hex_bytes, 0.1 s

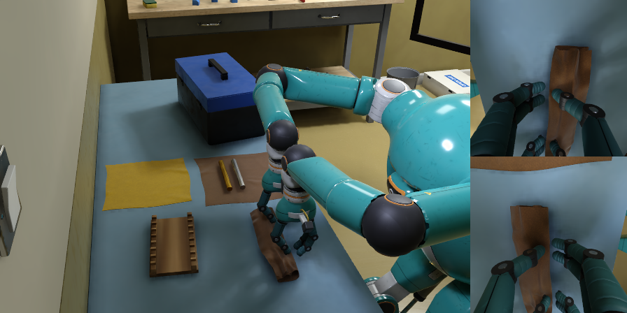R 106 757 980, 0 100 0, 98 0 19, 10, tips 0 -14 145, 12 13 146, -12 13 147. L 131 758 866, 0 100 0, -98 0 -19, 10, tips 0 14 146, 12 -13 146, -12 -13 146. Base. Camera 788, 0 51 86, 100 0 0

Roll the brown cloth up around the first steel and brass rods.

800800800800800800EC2800800800800800800800800800800800800800800800EC3800800800800800800800800800800800800
